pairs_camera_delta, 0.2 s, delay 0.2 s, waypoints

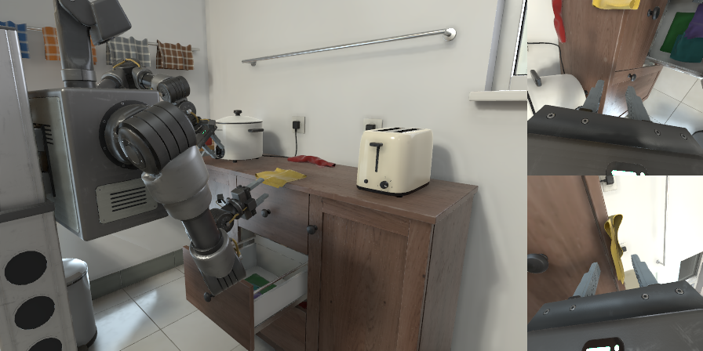R -4 48 1143, 67 -48 56, -25 -86 -44, 56. L -182 -98 1226, 49 61 62, -53 77 -34, 40. Base. Camera 1080, -1 -97 -23

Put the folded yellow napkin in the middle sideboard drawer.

R: position x=+15 y=-10 z=+13 grip=-2 | L: position x=+0 y=+0 z=+0 | base forward=-1 left=+0 turn_left=+0.0
